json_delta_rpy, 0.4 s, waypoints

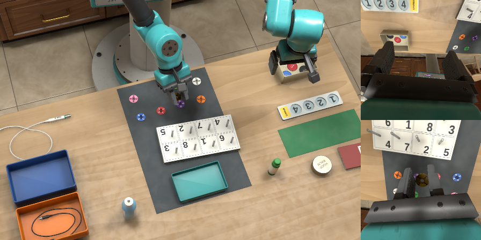R 649 -22 120, 47 18 -87, 34 -94 -1, 27. L 661 291 250, 0 0 -100, 0 -100 0, 94. Camera 1470 -258 1693, -42 13 -90, 17 98 6

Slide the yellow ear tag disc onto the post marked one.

{"right": {"position": {"x": 127.3, "y": 88.1, "z": -13.0}, "rotation": {"roll": -0.2, "pitch": -0.2, "yaw": -0.2}, "grip": 0.25}, "left": {"position": {"x": 0.2, "y": 0.1, "z": -0.1}}}
